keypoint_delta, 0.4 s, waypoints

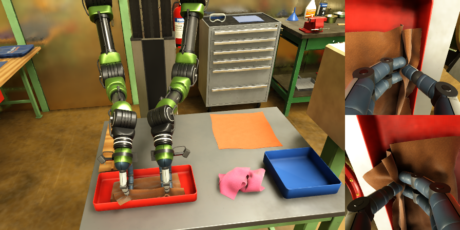R -178 668 582, 2 95 -32, -2 32 95, 0, tips 0 -7 144, 12 4 147, -12 5 147. L -45 664 587, 3 95 -32, 7 -32 -94, 0, tips 0 7 145, 12 -4 146, -12 -4 146. Base. Camera 1560, -2 54 84, 100 4 0

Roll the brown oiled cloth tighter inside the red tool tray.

R501500494501495491501497490t500520489i500480489m500482490 L500501500502492485502494484t500478488i500517491m500517491 B500500500
